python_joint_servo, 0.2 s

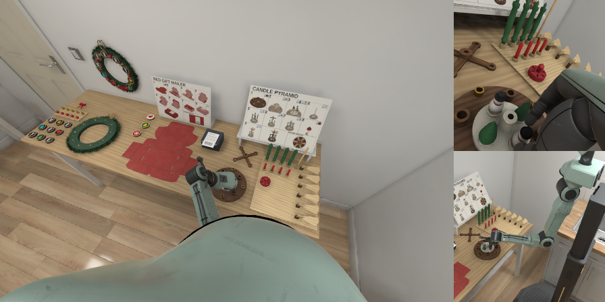R joints -38 3 98 -39 -99 99, 500 155 81, 16 6 -99, 42 -91 1, 16, tips 19 32 149, 20 81 150, 9 53 81, -13 49 75. Torso joints 784. Base. Camera 100 23 936, 57 18 -80, 30 -95 0
arm.servo_j([-0.661, 0.046, 1.718, -0.684, -1.728, 1.734])
arm.gripper.move(0.016)
arm.move_thumb(0.019, 0.032, 0.149)
arm.move_index(0.020, 0.081, 0.150)
arm.move_middle(0.009, 0.053, 0.081)
arm.move_ring(-0.013, 0.049, 0.075)
torso.move(0.784)
base.move(0.000, 0.000, 0.000)

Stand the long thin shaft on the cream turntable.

arm.servo_j([-0.661, 0.050, 1.764, -0.690, -1.766, 1.702])
arm.gripper.move(0.017)
arm.move_thumb(0.020, 0.031, 0.149)
arm.move_middle(0.008, 0.053, 0.086)
arm.move_ring(-0.013, 0.049, 0.079)
